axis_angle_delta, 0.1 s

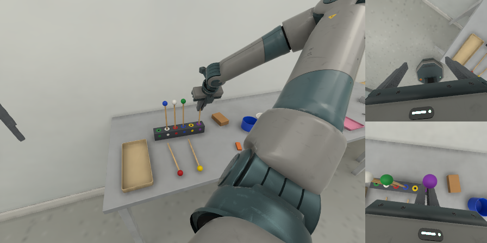R 417 -695 151, 38 -33 -86, -66 -75 0, 6. L 603 -12 321, 0 0 -100, 0 -100 0, 128. Camera 103 -75 582, 45 -66 -60, -83 -56 0

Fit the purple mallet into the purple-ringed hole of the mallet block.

right position: 0.0 0.0 -0.7; rotation: 0.38 0.92 -0.02 0.2; gripper: 0.0
left position: 0.0 0.0 0.0
